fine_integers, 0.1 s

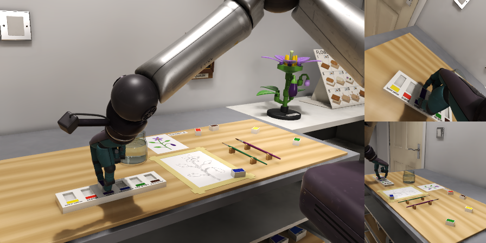R 334 495 39, 4 1 -100, 93 37 4, 15, tips 15 26 124, 15 66 125, 7 45 63, -10 43 56, -22 42 51. Base. Camera -306 469 359, 94 -20 -28, -19 -98 4
33369,49525,3855,17493,25701,485,1452,1532,2589,12397,1539,6621,12492,652,4461,6295,-1009,4315,5567,-2192,4201,5095,0,0,0

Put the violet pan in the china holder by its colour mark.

33370,49532,3855,17490,25699,492,1335,1532,2489,12397,1539,6721,12492,650,4463,6286,-1021,4343,5542,-2133,4114,5096,-18,-8,1
